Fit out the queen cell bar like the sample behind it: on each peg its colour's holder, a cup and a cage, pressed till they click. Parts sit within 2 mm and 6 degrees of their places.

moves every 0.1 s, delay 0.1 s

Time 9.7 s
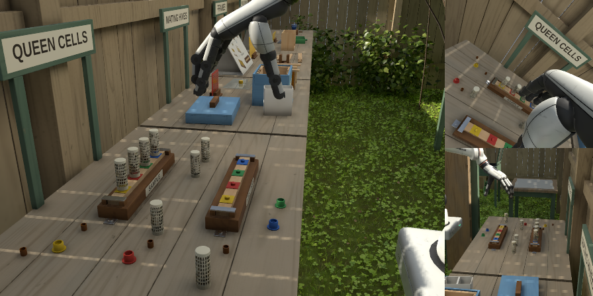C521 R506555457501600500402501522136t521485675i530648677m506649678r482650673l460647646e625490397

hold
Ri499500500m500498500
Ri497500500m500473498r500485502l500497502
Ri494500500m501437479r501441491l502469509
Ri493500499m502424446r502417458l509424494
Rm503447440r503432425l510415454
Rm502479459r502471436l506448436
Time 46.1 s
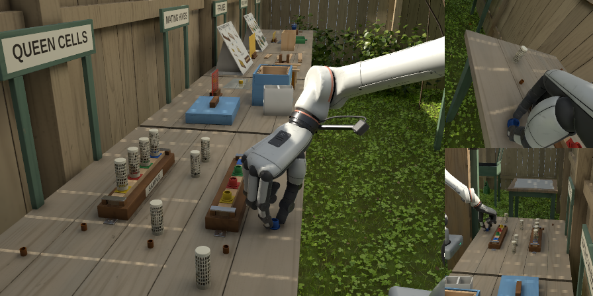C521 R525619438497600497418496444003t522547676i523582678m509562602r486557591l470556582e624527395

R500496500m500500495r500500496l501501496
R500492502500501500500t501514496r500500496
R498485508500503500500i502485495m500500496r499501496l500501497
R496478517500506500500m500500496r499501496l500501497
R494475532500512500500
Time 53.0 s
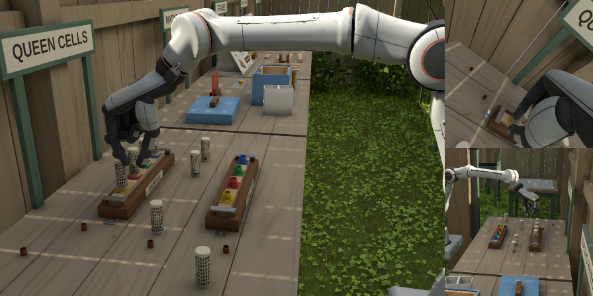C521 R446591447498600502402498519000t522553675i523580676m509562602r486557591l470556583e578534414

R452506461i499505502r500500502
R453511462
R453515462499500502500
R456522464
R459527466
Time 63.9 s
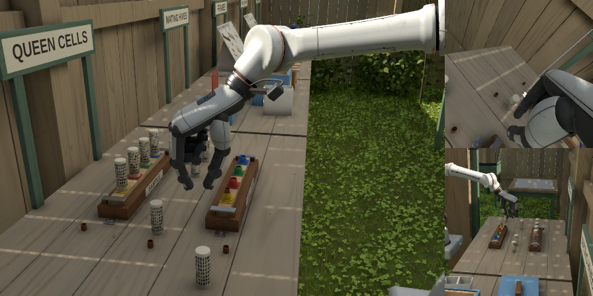C521 R484598436497600500402497480006t521547677i522586678m509562605r486556592l470555583e611526405

R460519469499476501500
R468523475498482501500
R477523482498489501500l501500500
R487519490499495501500
R493513494
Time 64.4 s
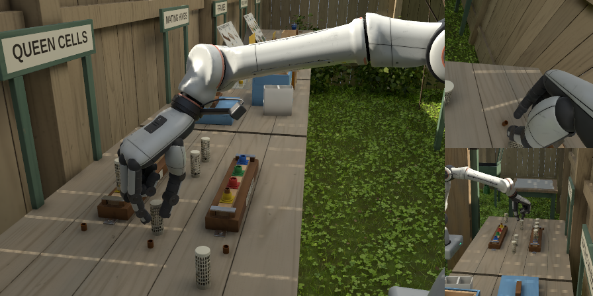C521 R465607421498600498416497445006t521547677i522586678m509562605r486557594l470556585e589530413

R499506498
hold
hold
hold
R500507501
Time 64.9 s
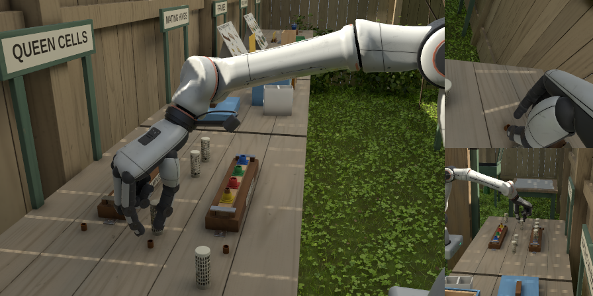C521 R464611419497600498417497444006t521547677i522586678m509562605r486557594l470556585e587530413

R500514501
R501516501
R501513500
R501509500500500501500
R501506500i501500500
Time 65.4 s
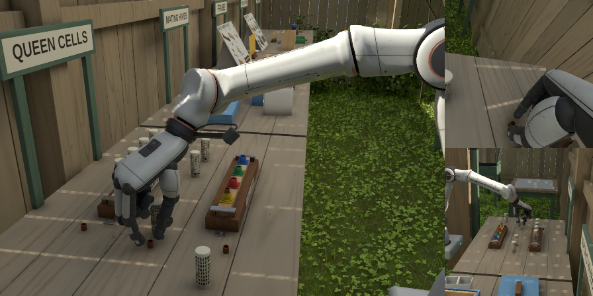C521 R463618420497600497417496444006t521547677i522586678m509562605r486557594l470556585e585531414

hold
hold
Rt500504500i500497500
Rt500506500i500495500
Rt500506500i500494500
Rt500506500i500494500
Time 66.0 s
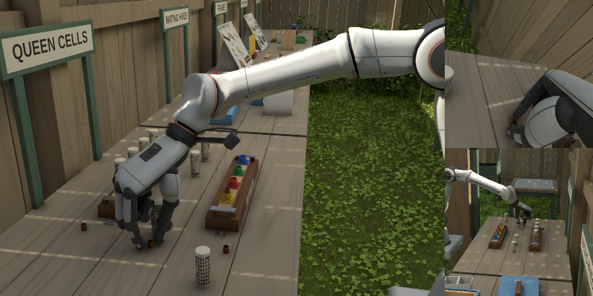C521 R463619420497600497417496444002t522550677i523583679m508562605r486557594l470556585e585531414

Rt500503499i500497499
Rt500507497i501494497m500500498r500500498l500500498
Rt501511496i502491496m501500495r500500496l500500496
Rt501512496i502490497r500500496l501501496
Rm500500495r500500496l501501496
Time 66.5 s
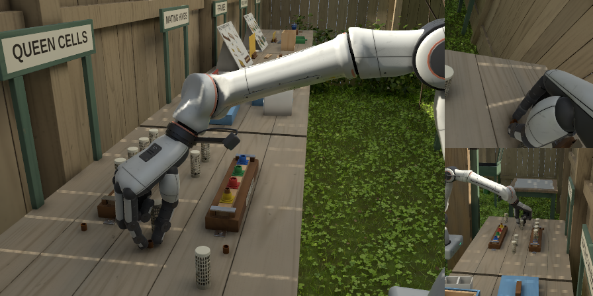C521 R463619420497600497417496444000t522552677i523581678m509562603r486557592l470556583e585531414

Ri501490497m500500496r500500496l501501496
Rt500510497m500500496r499500496
Rm500500496r499501496l500501497
Rm500500496r500501496l500501497
R501499500m500500496r500501496l500501497
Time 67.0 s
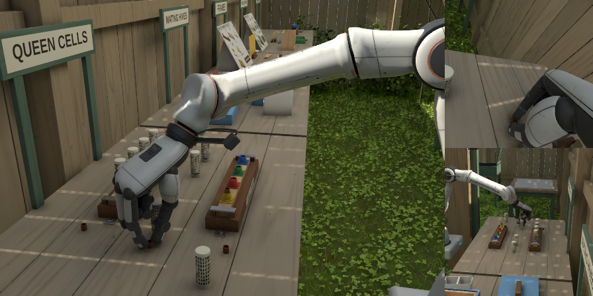C521 R463619420497600497417496444000t522553676i523581678m509563596r486557585l470557577e585531414

R501496500m500500496r500501497l500501497
R501491500m500500496r499502498
R502481501
R504471503500501500500m500501498r499502499l500501499
R508459507500503500500
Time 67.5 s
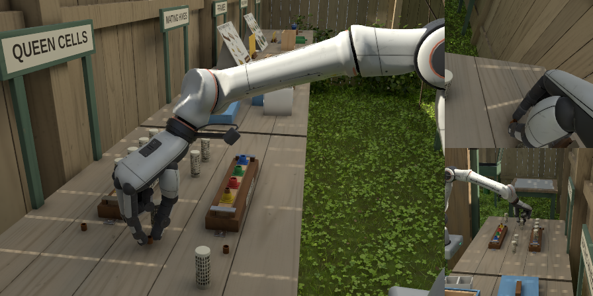C521 R463615420497600497417496444000t521553676i523581678m509563590r486559581l469559573e586531413

R513453512500506500500
R520455521500511500500
R527461530500516500500
R534474537500521499500
R537490540500523499500
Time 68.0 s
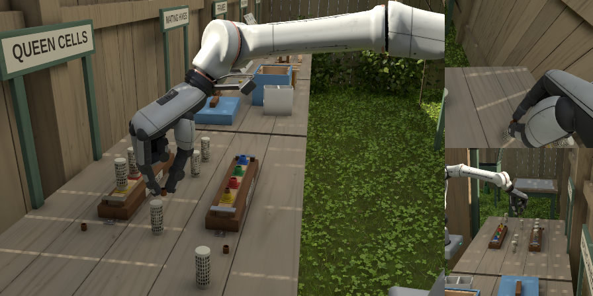C521 R472593429496600498409495459000t521553676i523581678m509564589r485560580l469560572e599527410

R539502542500524499500
R539510542500523499500
R538515542501522499500
R536517540501520499500
R532516535501515499500
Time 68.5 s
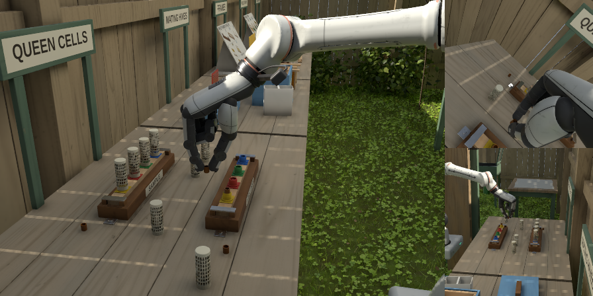C521 R492594452495600498400495501000t521553676i523581678m509564589r485560580l469560572e616526403

R526512528501510499500
R518508519502506499500
R511504512
R505502505501501498500
hold
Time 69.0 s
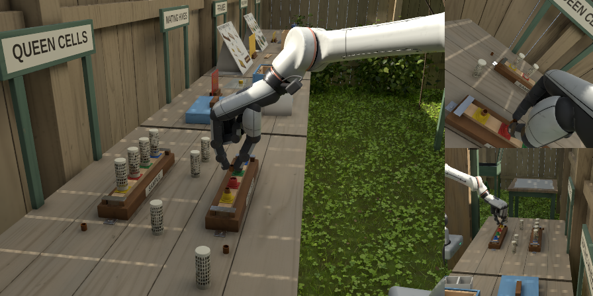C521 R504599465495600500402495519000t521553676i523581678m509564589r485560580l469560572e620526399

R500500500
hold
R501501500
R501505500500500502500
R502510501500500503500
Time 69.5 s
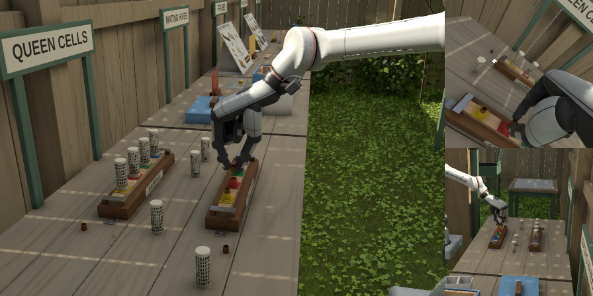C521 R504600466496600500402496519000t521553676i523581678m509564589r485560580l469560572e620526399

R502511501
R501509500
R500506500
R500505500
R500506500
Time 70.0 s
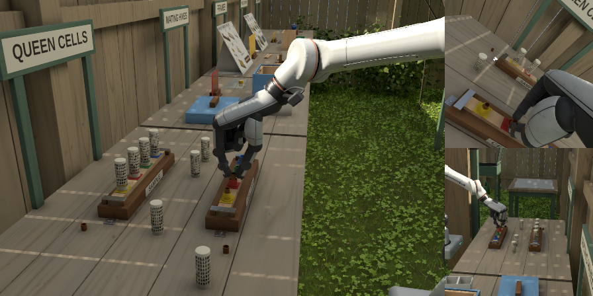C521 R504605466494600500402494519000t521553676i523581678m509564589r485560580l469560572e620526399

R500508500
R500509500
R501511500
R501511500
R500509500
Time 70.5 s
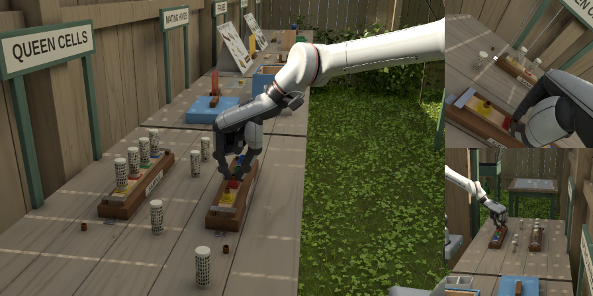C521 R504606466493600501402493519000t521553676i523580678m509564589r485560580l469560572e620526399

R500502500
R500496500
R500495500
hold
hold
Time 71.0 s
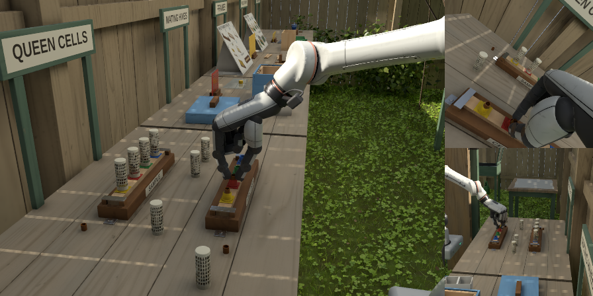C521 R504606466494600500402494519000t521552676i523581678m509564589r485560580l469560572e620526399

R501498500t501505499i501495499
R501500500t500501500i500501500
Rt500499500
Rt500498500i500501500
Rt500498500i500502500
R500499499t500497500i499503500
R500495498
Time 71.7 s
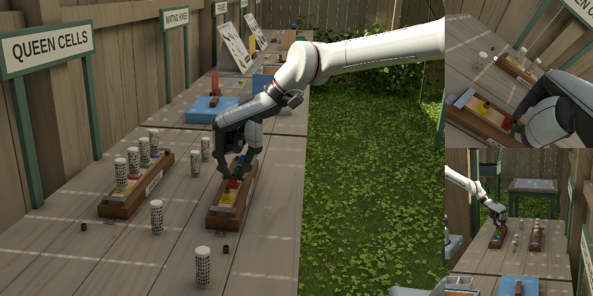C521 R504606466494600500402494519002t521550677i523583679m509564589r485560580l469560572e620526399

R500491496500499500500m500500503r500498503l500499502
R499489485500496500500t501499500m500501506r500499505l501497507
R498489472500493500500m500499507r500499505l501498504
R497490458500490499500m499498510r500499509l501498507
R496492448500487499500m499498508l500500504
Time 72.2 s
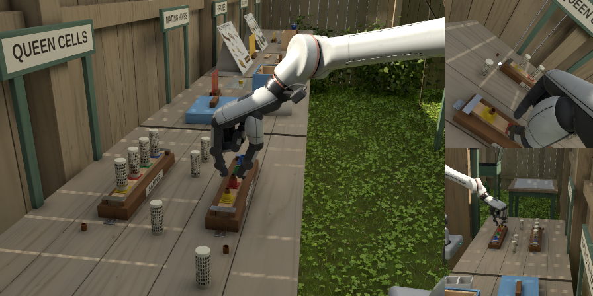C521 R503601457494600500401494512006t521548677i522586679m509563596r485559586l469557578e624527397

R495496445500486499500m500499507r500499506l500500504
R495501444499486499500m500500503l501500502
R495509444499486499500m500500502r500500502
R495516448499488500500m500500501l501499501
R496520459499492500500m500500501l500499501
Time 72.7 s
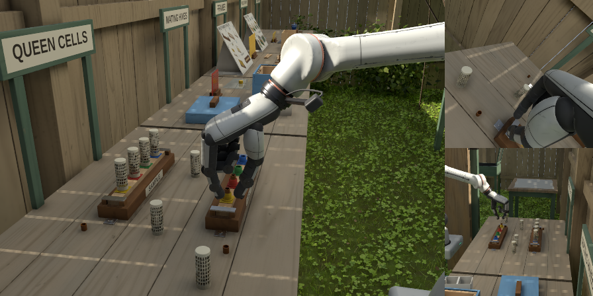C521 R501601430496600501401496489005t521548677i522586679m509562604r486557593l469556583e630528397

R497521471499495500500l500499501
R499518483
R500513491l501500501
hold
R500501500
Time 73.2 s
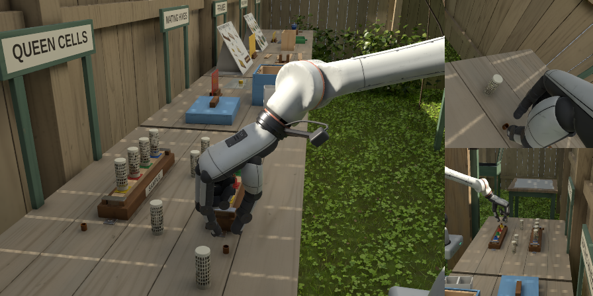C521 R500611415497600500402497480005t521548677i522586679m509562605r486557594l469555584e631528399

hold
hold
R500508500
R500516500499500500500
R501517500
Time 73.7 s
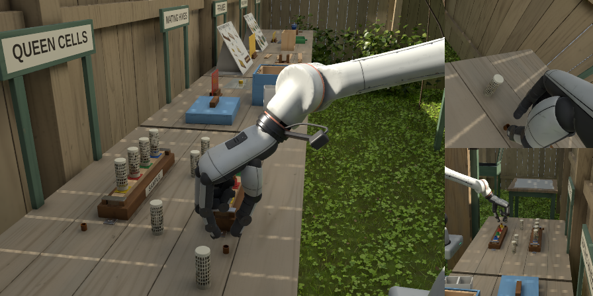C521 R500613415497600499402496480005t521548677i522586679m509562605r486557594l470555585e630528400

R501513500
R500510500
R500507500
hold
hold
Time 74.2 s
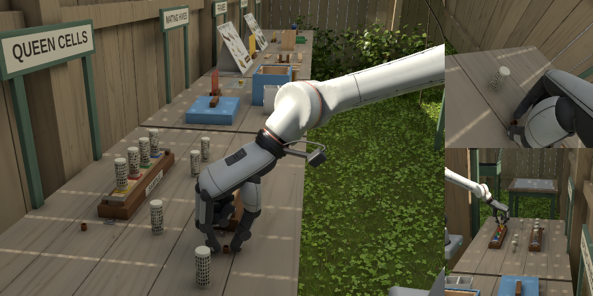C521 R500619415496600499402496480005t521548677i522586679m509562605r486557594l470555585e629527400

Rt500503500i501496500
Rt500505500i501493500
Rt500505500i501493500
Rt500506500i501493500
Rt500504499i500496499
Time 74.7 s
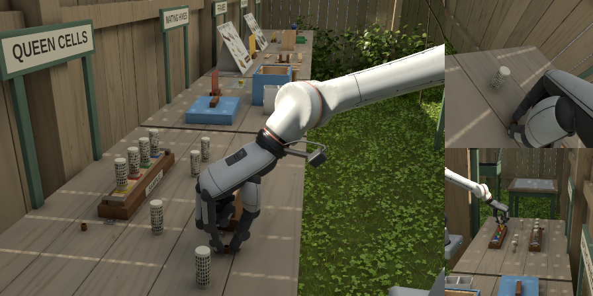C521 R500619415497600499402496480000t521550677i523580679m509562605r486557594l470555585e629527400

Rt501507497i501493497m500500497r500500497l500500498
Rt501511496i502490495m500499495r500500496l501500496
Ri502490496r500500496l501501496
Rt501511497m500500495r500500496l501501496
Ri501490497m500500495r500500496l501501496
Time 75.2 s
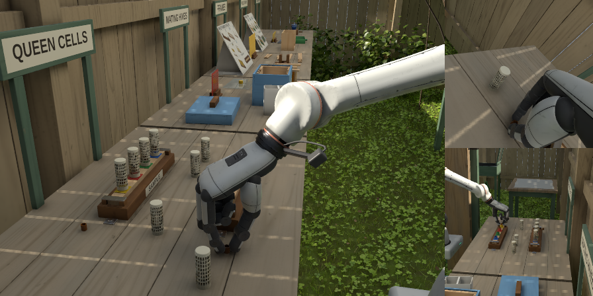C521 R500619415496600499402496480000t522551677i523579678m509561600r486557589l470556580e629527400

Rm500500496r500501496
Rm500500496r500501496l500501497
Rm500500496r500501496l500501497
hold
R500498500m500501496r500501496l500501497
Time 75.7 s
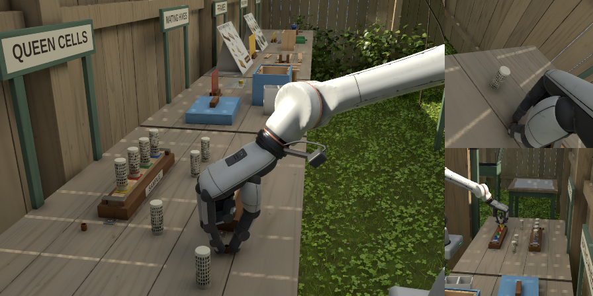C521 R500619415496600499402496480000t521551677i523579678m509562593r486558583l470558575e629527400

R500493501
R501482504
R502473509t501511497m500502498r499502499l500501499
R503467520500503500500
R504464532500506500500
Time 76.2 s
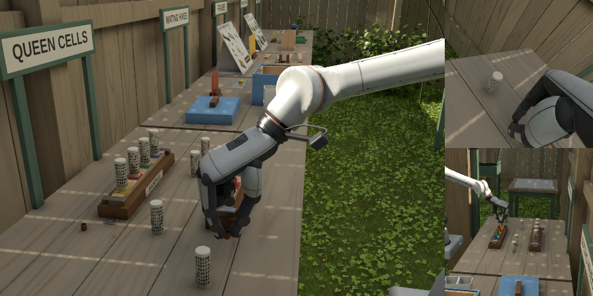C521 R500609419496600499402496482000t521551677i523579678m509564589r486560580l469560572e631528398

R505468543500508500500
R506475550500510499500
R507484554500511499500
R507489556501511499500
R507495557501510499500
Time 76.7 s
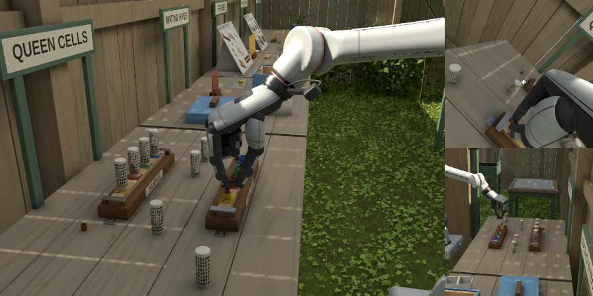C521 R503597443495600499400495498000t521551677i523579678m509565589r486560580l469560572e628527396

R507498559501510499500
R507502558501510500500
R507504555501510500500
R506506547501507500500
R505507537501505499500
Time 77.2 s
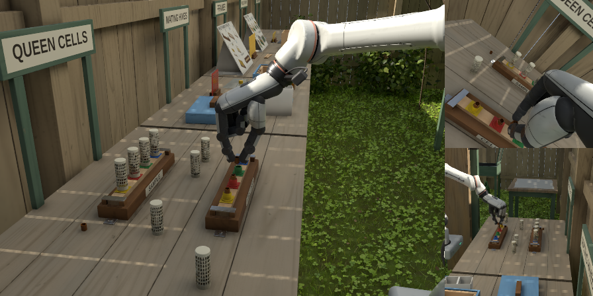C521 R506597475496600499401496516000t521551677i523579678m509565589r486560580l469560572e616526402

R503507526
R502504515
R501502506
hold
hold
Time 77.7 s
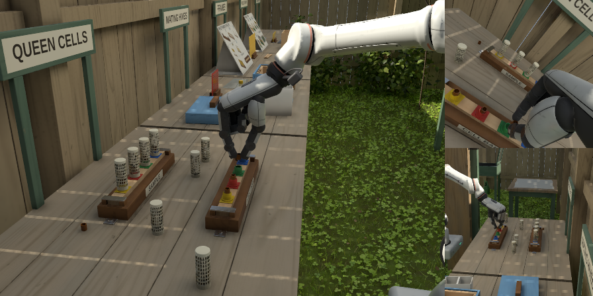C521 R507599483496600499402497518000t521551677i523579678m509565589r486560580l469560572e612526406

hold
R500506500501501501500
R500511499
R500511499
R500508500
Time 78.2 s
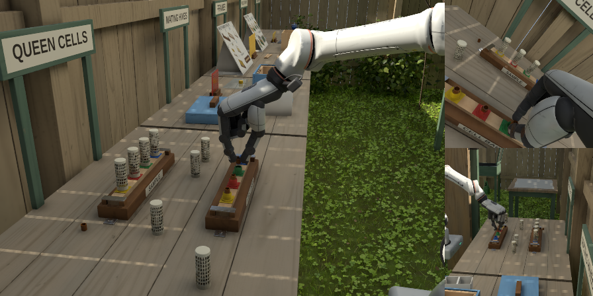C521 R507603483496600501402496519000t521551677i523579678m509565589r486560580l469560572e613526406

R500506500
R501505500
R501506500
R500508500
R500510499
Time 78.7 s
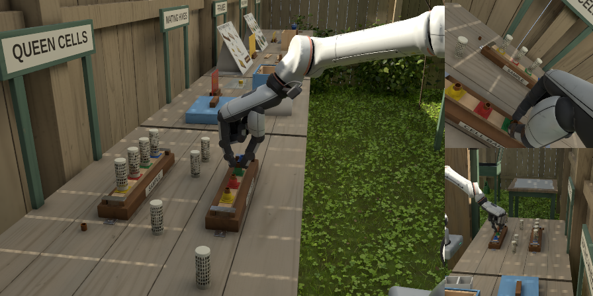C521 R507606483495600501402495519000t522551677i523579678m509565589r486560580l469560572e612526406

R501512499
R501511500t501509498i501492498m500499500
R500510500t501507498i501493498m500499502r500500501l501499502
R500503500m500498504r500499503l501498503
R500497500
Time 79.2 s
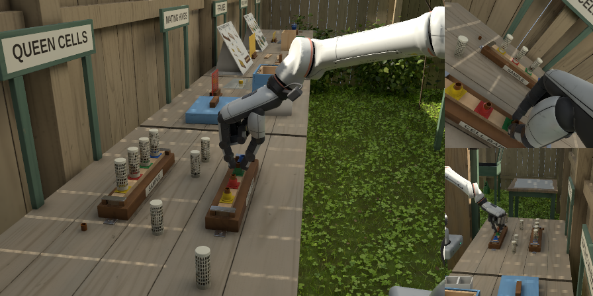C521 R507606483495600501402495519000t521551677i523579679m509564590r486560581l469559573e612526406

R500496500m500499503r500499502l501499502
hold
Rt501509498i502491497m500501500r500501500
Rt501510497i502490496m500501498r500501498l500501499
Rt501511497i502489496l500501498
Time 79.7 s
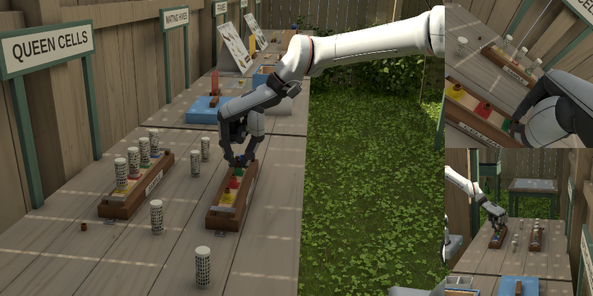C521 R507605483496600501402496519000t521551677i523579678m509563593r486560583l469558575e612526406

R501496500t501512496i501488496m500500498r500501498
R501494500t501509498i501491498m500500498r500501498
R500497500t501507498i501493498
R500504500
R500510499i501492497
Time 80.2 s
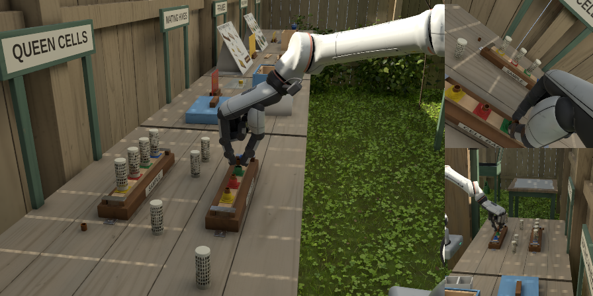C521 R507604483496600501402496519000t521551677i523579679m509563591r486560581l469558573e612526406

R501513499
R501514500
R501517500i501494498m500500501r499500500
R501517500i501493498m500500502r500499502l501500501
R501515500m500499503r500499503l501499502
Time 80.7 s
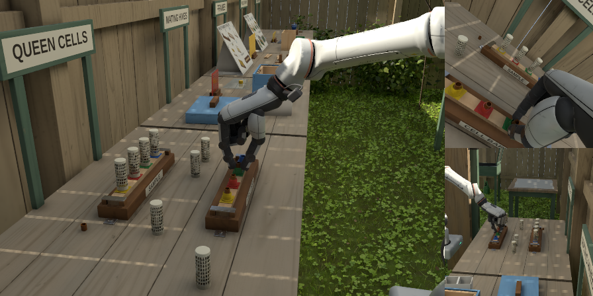C521 R507607483495600501402495519001t521549677i523580678m509563591r486560581l469558573e612526406

R500508500m500499503r500499503l501499503
R500499500m500499503r500499503l501499503
R500490500t501511497i502488496
R500490500t501512497i502487496
R501494499i502490497r500500499l500501499
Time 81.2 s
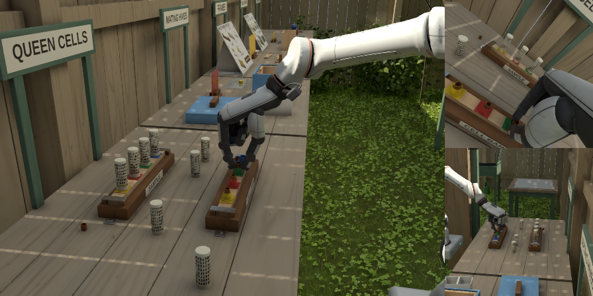C521 R507606483496600501402496519000t521550677i523579678m510562595r486559585l470557577e612526406

hold
hold
Rt501511497i501489497m500501499r500501499
R500500500
Rt501513496i502487495m500501498r500501498l501500499
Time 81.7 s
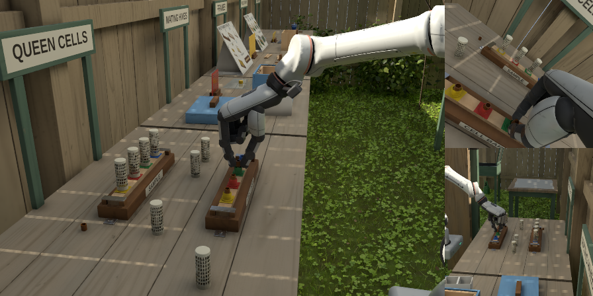C521 R507605483496600501402496519000t521551677i523579679m510563595r486559584l469558576e612526406

R500501500
R501502500t501515495i502486495m500500497r499501497l500501498
R501503500
Rt502516495i503485495m500500497r499501497l500501498
R500501499
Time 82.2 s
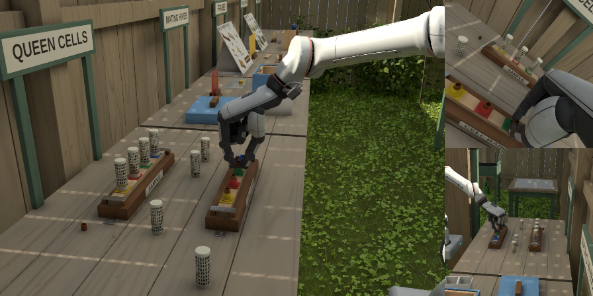C521 R507606483496600501402496519000t521552676i523579678m510563592r485560581l469559574e612526406

hold
hold
R500502500t501511497i501488496m500500499
Rt500504499i500496499
Rt500499500i500501500m500500501
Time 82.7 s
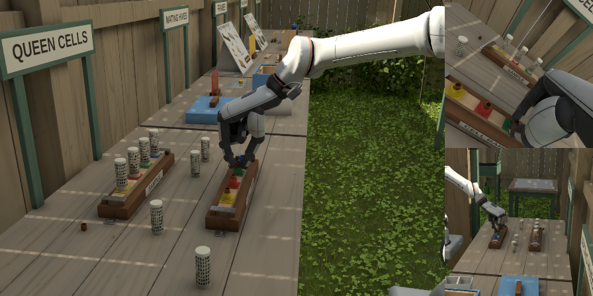C521 R507606483496600501402496519000t521551676i523579679m510564590r485561580l469559573e612526406

R501500500t500499500m500500501
Rt500499500i500502500
R500499499t500498500i500502500
R500494499t500496500i499506500m500499502r500499502l500499502
R501489500t501496500m500497505r500498506l500500504
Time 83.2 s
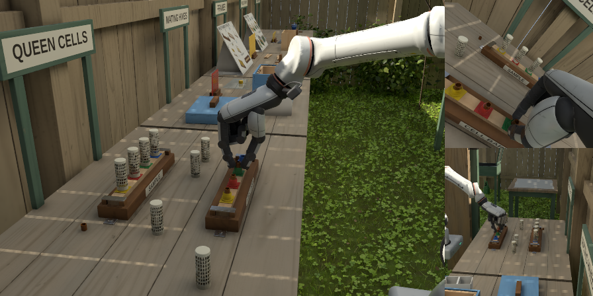C521 R507606483496600500402496519003t521548677i523582679m510564591r485561580l469559573e612526406

R502486500t501499500m499499505r500499505l501498507
R501487501i499501500m499500510r500498509l501499505
R501491500l501497505
Rt500501500m500500507r500499506l501498504
Rl501499504
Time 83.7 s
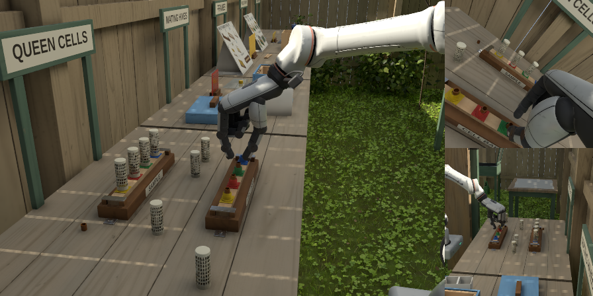C521 R507600483496600501402496519006t522547677i522587679m509562602r486557591l469556581e613526405

R500500500t500503500i501495500m500500502r500500502
Rt500505500i501493500
Rt500505500i501493500
Rt500505500i501493500
Rt500504500i501493500
